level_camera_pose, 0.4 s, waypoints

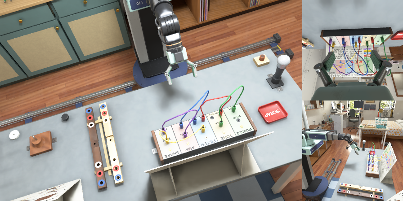R 5 912 689, 16 80 -58, 96 0 27, 96. Base. Camera 1903, -12 83 55, 99 14 0
R501728422516580442596500527096 B500500500

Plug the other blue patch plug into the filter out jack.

done
